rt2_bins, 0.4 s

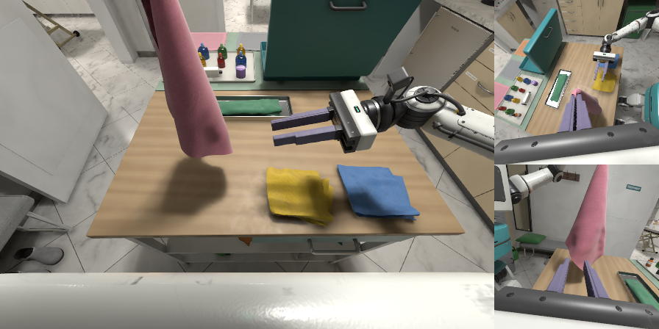R 425 -67 1025, -1 97 -24, 100 1 0, 35. L 453 138 1307, 31 -48 -82, -90 -42 -9, 3. Base. Head 0 55. Camera 142 0 1309, 57 0 -82, 0 -100 0

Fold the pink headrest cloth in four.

0 128 128 128 128 128 128 186 128 126 128 123 143 182 244 128 128 128 128 128
